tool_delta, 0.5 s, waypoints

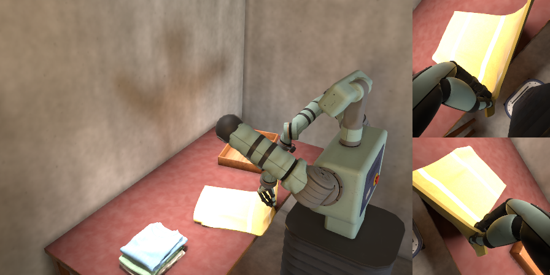R 305 968 1375, 27 95 -15, -93 30 22, 0, tips 13 32 106, 19 41 105, 4 42 106. L 243 971 1154, 43 88 -21, 65 -46 -61, 0, tips 11 -31 105, 17 -41 105, 5 -40 106. Base. Camera 1151, -1 50 87, 100 2 0

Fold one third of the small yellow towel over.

R500498505502500500500t502522491i497486493m500493497 L500500506499500500500t503480492i499513494m500506497
